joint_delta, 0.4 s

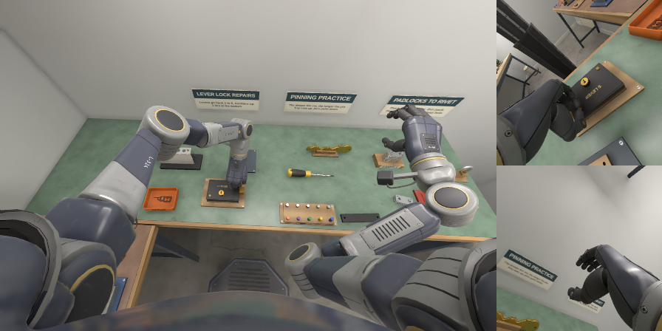R joints -37 17 89 124 50 -66 -53, 479 -359 354, 77 -4 -64, 64 -3 77, 50, tips 15 14 124, 21 79 126, 4 79 125, -12 80 122, -28 82 109. L joints -4 70 -126 31 -52 88 22, 448 80 36, 0 0 -100, 99 -11 0, 0, tips 18 -36 105, 19 -55 108, 7 -45 62, -10 -42 56, -22 -41 51. Torso joints 772. Base. Head 3 58. Camera 102 2 738, 53 3 -85, 5 -100 0

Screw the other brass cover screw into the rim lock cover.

R495499503499500503500500t500500500i500500500m500500500r500500500l500500499 L485484555499394526447504t500504500i499497500m500500500r500501500l500500500 B500500500
